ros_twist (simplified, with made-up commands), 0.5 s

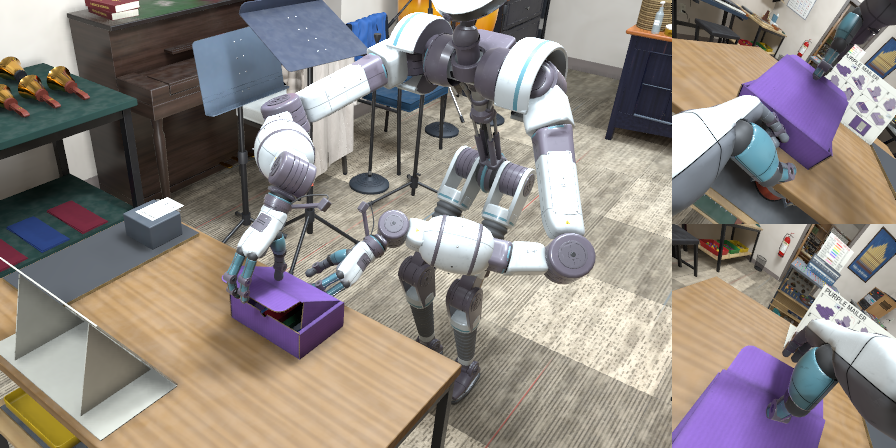R 949 43 968, 5 0 -100, 100 1 5, 89, tips 21 3 153, 30 113 155, 6 113 154. L 744 1 845, 51 -71 -48, -77 -63 12, 40, tips 21 -27 153, 30 -88 155, 6 -88 154. Base. Camera 1724 937 1841, -64 -56 -52, -67 74 2

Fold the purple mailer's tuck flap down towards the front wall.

right_twist: {linear: {x: -0.027, y: -0.002, z: -0.021}, angular: {x: 0.00, y: 0.12, z: 0.00}}
right_gripper: {position: 0.089}
right_thumb: {thumb_x: 0.000, thumb_y: 0.000, thumb_z: 0.000}
right_index: {index_x: 0.000, index_y: 0.000, index_z: 0.000}
right_middle: {middle_x: 0.000, middle_y: 0.000, middle_z: 0.000}
left_twist: {linear: {x: 0.000, y: 0.000, z: 0.000}, angular: {x: 0.00, y: 0.00, z: 0.00}}
left_gripper: {position: 0.041}
left_thumb: {thumb_x: 0.000, thumb_y: 0.000, thumb_z: 0.000}
left_index: {index_x: 0.000, index_y: 0.000, index_z: 0.000}
left_middle: {middle_x: 0.000, middle_y: 0.000, middle_z: 0.000}
cmd_vel: {linear: {x: 0.000, y: 0.000}, angular: {z: 0.000}}
